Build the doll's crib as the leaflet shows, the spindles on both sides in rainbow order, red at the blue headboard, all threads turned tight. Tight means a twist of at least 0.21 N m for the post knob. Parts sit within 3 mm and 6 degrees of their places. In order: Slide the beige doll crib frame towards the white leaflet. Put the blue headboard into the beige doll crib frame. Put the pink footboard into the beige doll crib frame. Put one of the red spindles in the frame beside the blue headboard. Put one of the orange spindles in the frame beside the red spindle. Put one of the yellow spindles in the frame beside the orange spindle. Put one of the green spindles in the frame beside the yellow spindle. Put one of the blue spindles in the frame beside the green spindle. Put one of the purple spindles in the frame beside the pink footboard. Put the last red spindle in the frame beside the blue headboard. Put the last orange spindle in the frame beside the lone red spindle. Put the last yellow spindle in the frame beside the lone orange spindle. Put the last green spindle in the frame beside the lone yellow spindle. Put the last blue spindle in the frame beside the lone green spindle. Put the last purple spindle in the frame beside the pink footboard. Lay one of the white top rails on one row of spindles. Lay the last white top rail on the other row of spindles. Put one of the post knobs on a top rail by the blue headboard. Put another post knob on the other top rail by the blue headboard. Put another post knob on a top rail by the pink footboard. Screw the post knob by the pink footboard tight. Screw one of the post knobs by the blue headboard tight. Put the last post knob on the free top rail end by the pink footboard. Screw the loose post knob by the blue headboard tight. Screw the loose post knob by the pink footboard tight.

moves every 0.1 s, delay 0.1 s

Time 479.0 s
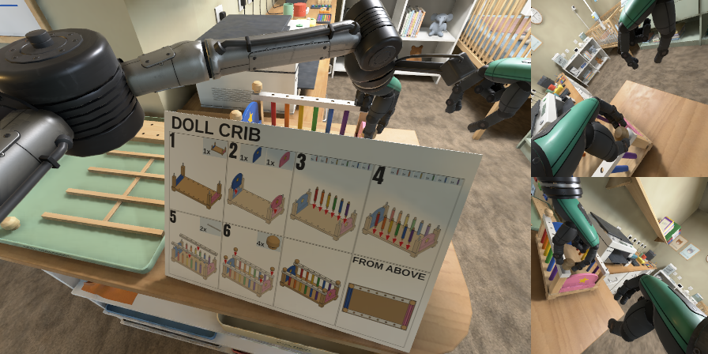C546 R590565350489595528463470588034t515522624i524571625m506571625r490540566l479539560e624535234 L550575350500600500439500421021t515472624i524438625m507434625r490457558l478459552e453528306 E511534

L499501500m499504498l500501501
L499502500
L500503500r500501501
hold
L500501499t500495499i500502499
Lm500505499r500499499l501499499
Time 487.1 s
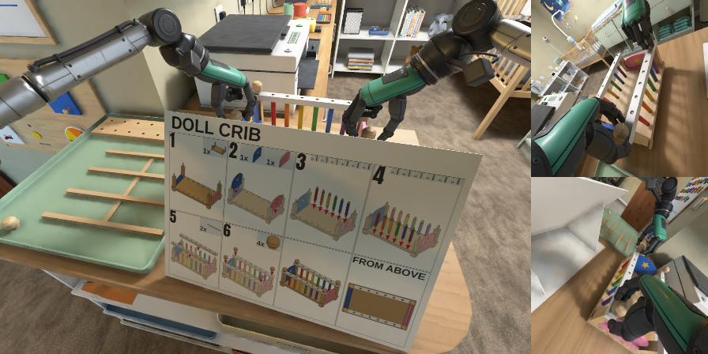C546 R550578353500600500402500521036t515521625i524572626m506572625r490540566l479539560e597538272 L480578372500600500420500440036t515479625i524428625m506428626r490460566l478461560e407538296 E511534

R500498500500495500500 L500498499500470499500
R499498500500495500500 L501497499500470500500
R500497500500495500500 L500497500500469500500e499491500
R500498500501495500500 L501498499500469500500
R500498499500495500500i499500500 L501498500500469499500
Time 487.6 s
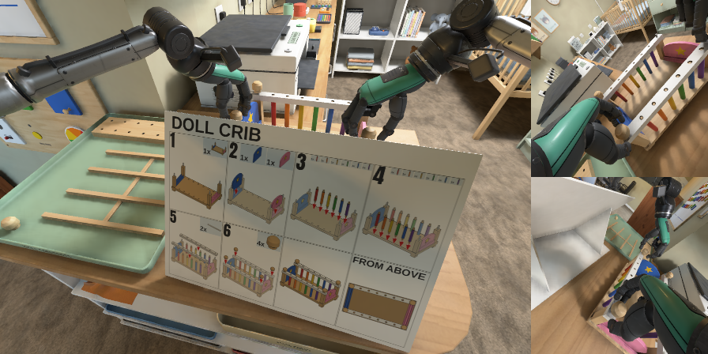C546 R550576353500600500401500514036t515521625i524572626m506572625r490540566l479539560e595538273 L480577372500600500457500410036t515479625i524428625m506428626r490460566l478461560e405535294 E511534

R500497499500495500500 L501498499499469499500
R500497500500495500500 L501498499499469499500
R500498500500495499500 L501498499500469500500e516493509
R500499500500495500500 L501498500500469500500
R500498499500495500500 L500498500499469500500
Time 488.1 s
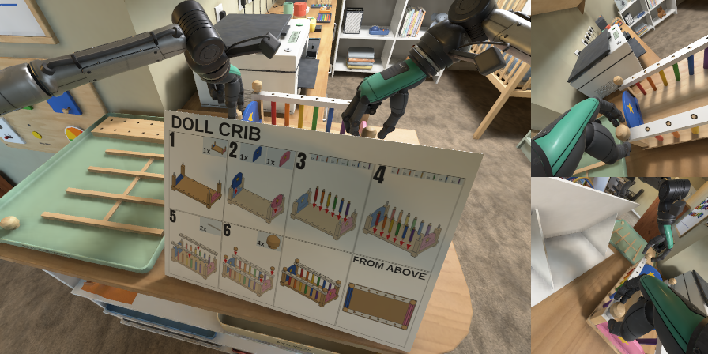C546 R549575353500600500400500505036t515521625i523572626m506572625r490540566l479539560e592537275 L480576372501600501509501400036t515479625i524428625m506428626r490460566l478461560e411532298 E511534

R500498500500495500500 L501499500499469500500
R500498500500495500500 L501498499499470500500
R500498500500495500500 L501498499499470500500e527495510
R500498499500495500500 L500498499499469500500
R500498499500494500500 L500498499500469500500
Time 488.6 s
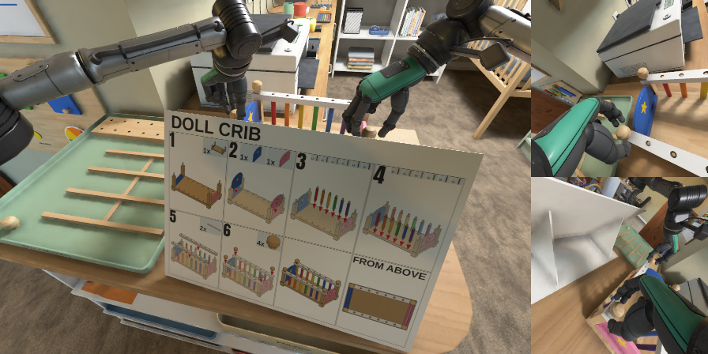C546 R550575353500600500400500496036t515521625i523572626m506572625r490540566l479539560e589536277 L480575372501600500559500419036t515479625i524428625m506428626r490460566l478461560e424531303 E511534

R500498499500494500500 L500499499500469500500
R500498500500495500500 L500499500499471500500
R499498500500495500500 L501500500499481500500
R500498500500496500500
R500498499500497500500
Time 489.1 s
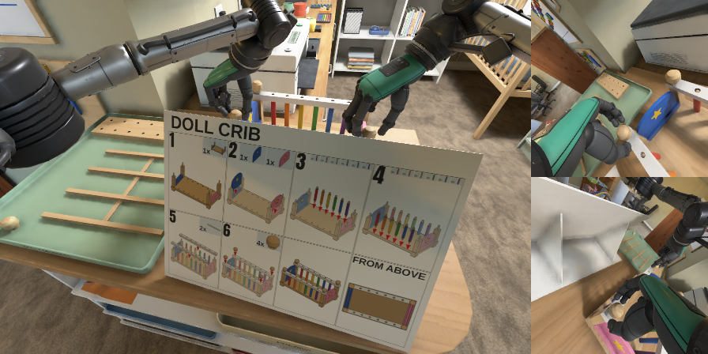C546 R549574353500600500401500487036t515521625i523572626m506572625r490540566l479539560e585535278 L480574372501600500585499447036t515479625i524428625m506428626r490460566l478461560e434532306 E511534

hold
L500499499
hold
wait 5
Rt500506500i500495500m500495500 Lt500494500i500504500m500506500
R500500500500501500500 L500500500500501500500
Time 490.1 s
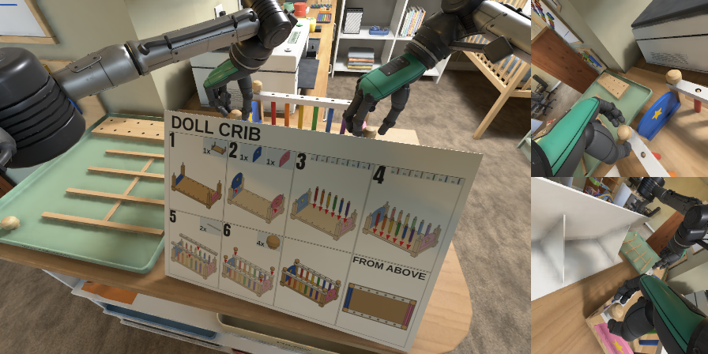C546 R550574352500600500401500486033t515523625i523570626m506571625r490540566l479539560e585535279 L480574372501600500585499447033t515477625i524429625m506429626r490460566l478461560e434531306 E511534

R500500500500502500500t500505500i500494500m500495500 L500500500500502500500t500494500i500505500m500506500
R501500500500502500500t500501500i500499500m501500500 L500500500500502500500t500496500i500504500
R500499500500502500500t500505498i500498499m500498499r500500499l500500499 L500499500500502500500t500498499i499500500m500502499
R500499499500505500500t501509498i500496499m500497499r500500497l500500497 L500499500500505500500t500494498i499501499m500503498r500500498l501500498
R500500500500521499500t501512497i500494498m500494498l501500497e528500484 L500499500500521501500t501493498i500502499m500504498r500500497e480496494
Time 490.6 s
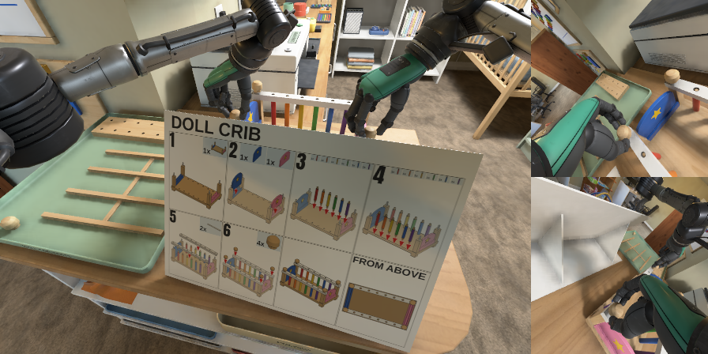C546 R550574353500600500400500490023t515528624i523565625m506566625r490540565l478539558e587536278 L480574372500600500582499443023t515472624i523433625m506434625r490460566l479461559e433532305 E511534

R500500500500540499500r500500497 L499499500501539501500t501493498i500503499r500500497l501500497
R500500499500551499500i499495499r500500497l501501498 L499499499501550500500t500492498m500505499r500500497
R500500499500553500500r500500497l501500498 L499500499501553500500t499491498i500502500r500500497l500500497e452502483
R500500499500552500500r500500497l500500498 L499499500500553500500t499490498i500503500r500500497
R501501499501551500500r500500497l500500498e520483480 L499499500500551500500m500506498r500500497l500499498
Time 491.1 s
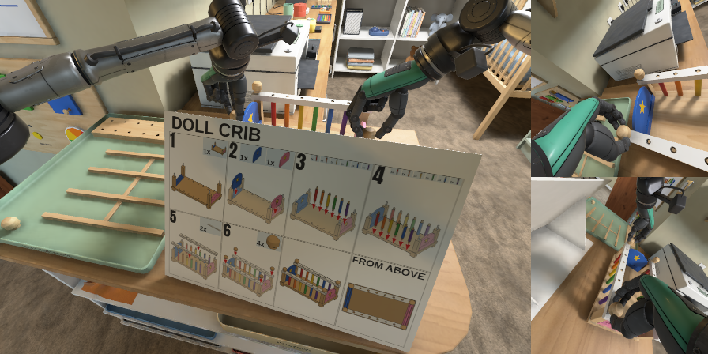C546 R550574353501600499418501557021t514529624i524565625m507566625r490540561l479540555e605534265 L480575372500600500526500403021t517471624i524434625m506435625r490460561l479461555e414531299 E511534

R501501500501551500500 L499500501501550500500t498490497i499504499m500507498r500499497l500499498
R501501500500551499500t503510498r500501498l500501498 L499500501501550500500l500499498
R501501500500551499500 L499500501501551500500
R501501500500552499500 L499501501501552500500r500499498l500499498
R501501500500553499500i499494498r499501499l500501499e479486518 L498501501500552500500
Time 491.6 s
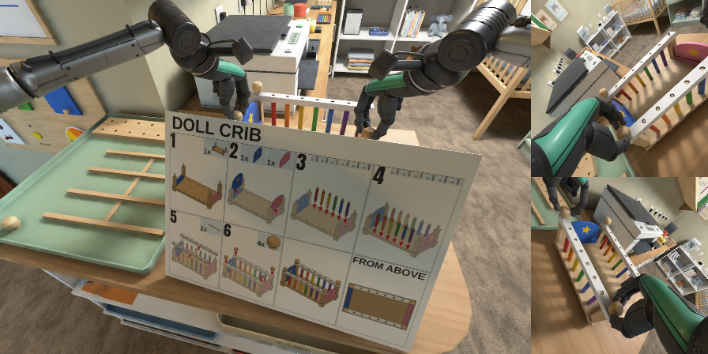C546 R550574353499600500491500600021t515530624i524565625m507566625r491541557l479541552e606527263 L480575372499600500442499418021t516471624i523435625m507435626r490459558l478459552e405536295 E511534

R501501500500554498500 L499501501500553500500
R502501500499554498500 L499502501500553500500r499499499
R501502500499553499500r500501499e461497528 L500503501500553500500
R501501500500549499500 L500503500500549501500
R501501500500545499500 L500503500499545501500
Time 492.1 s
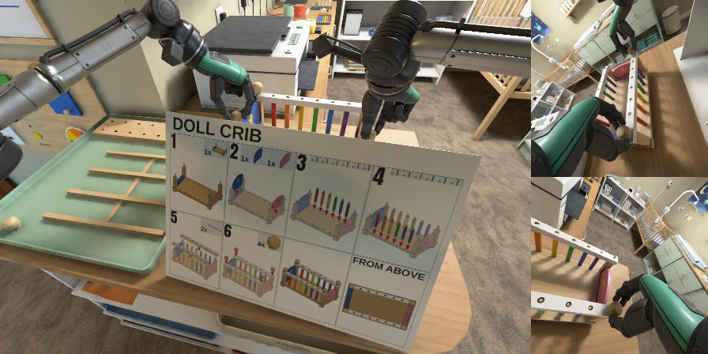C545 R550574353499600500574501567021t517529624i524565625m507565624r490542556l478542551e590523275 L480575372500600501400500496021t516471624i523435625m507435626r490458556l478459551e421539303 E511534

R501501500499537499500 L500503499499537501500
R501501500499522499500 L501503499499522501500
Rt499511497m499498500r500501500 L501503499500509501500
hold
L500503499
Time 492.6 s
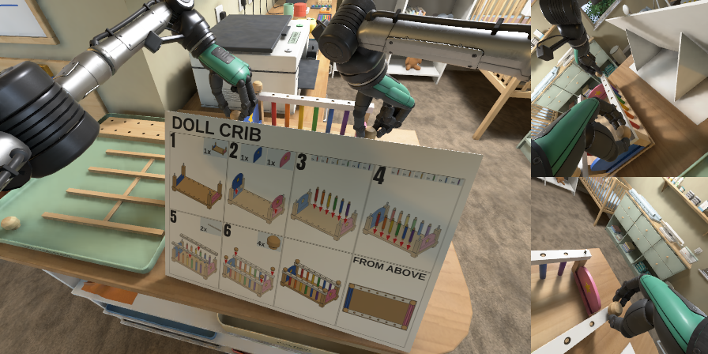C546 R550574353500600500595500531021t516529624i524565625m506565625r490543556l478542551e581525280 L480574372501600501407500537021t516471624i523435625m507435625r490458556l478459551e436535306 E511534

hold
Rt500510497 Lt498491498m500505498r500499500
Rt500504499i499498500m500499500 L500502499499499501500t499496499i500501500m500503499
R502501500500498500500t500499500i500501500m500501500 L500502499499498501500t501500500i500499500m500500501r500501500
R502501500500487501500i500501500e512495494 L500502500499488500500t500501500m500499500r500501500e478503496
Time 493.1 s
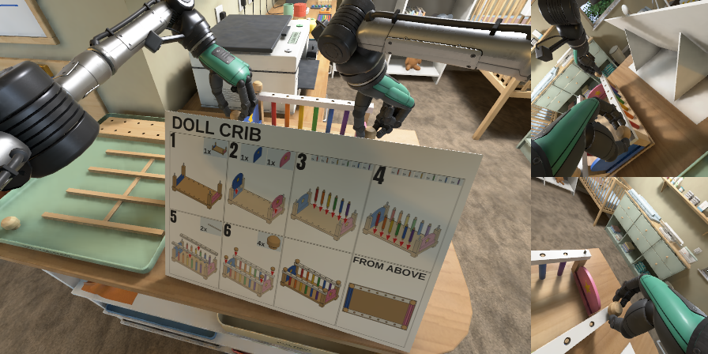C546 R550574353501600500595499533024t516527625i524566625m506565625r490543556l478542551e581525280 L480575372500600501407500535023t516472624i523434625m507434626r490458556l478459551e436535306 E511534

R501501500500472501500t500499500i500502500m500503500 L500502500499473500500t500501500i500498500m500498500
R500499500500461501500t500499500i500503500m500503500 L499500500500461499500t500502500i500497500m500498500
R500499499500453501500t500498500i500504500m500504500e538499478 L499499500500454499500t500503500i500497500m500497500
R500499499500448501500i500502500 L500498500500450498500
R500499499500446501500t499498500r500499502l500499501 L501498499500447498500e461493481
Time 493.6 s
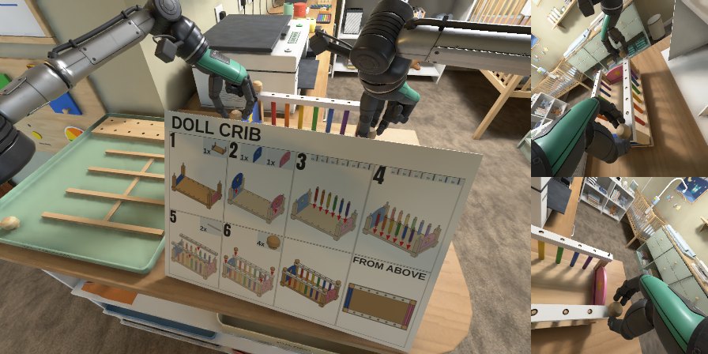C546 R550575353501600499557500582031t516524625i524570625m506569625r490543556l478542551e596523271 L480575372499600500404499473030t515475624i523430625m507431626r490458556l478459551e413538299 E511534

R500499500500446501500i500501500r500497504l501497503 L501498499500447498500t500501500m500498500r500500503l500500503
R499499500501445502500m500501500r500497505l501498505e527507476 L501498499500447498500t500501500r500501504l500501503
R499499500501445502500r500499506 L501499499500448499500r500501507l501502506
R500498500501446502500l500499503 L501499499500448499500t500501500i500499500l500501503
R500499500501448502500r500501503l500500502 L501501500500449499500r500501504l500500503
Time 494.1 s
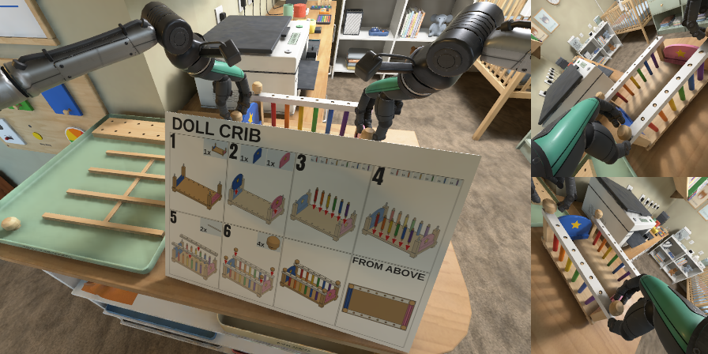C545 R550575352501600498469502595033t516523625i524571625m506571625r490540564l479539557e608528262 L480576372500600499463500407032t515476624i523430625m507429626r490459563l478460556e405533295 E511534

R500498501501448502500r500500502l500500502 L501500501500449500500r500500502l500500502
R500498502501448502500r500500502 L501500500499449500500r500500502e532492517
R500498502501447502500l500500502 L501499500499448500500l501500501
R500498501501447502500l500500501 L500500500499447500500l501500501
R499498500501447502500e458502532 L500500500499446501500e549497517
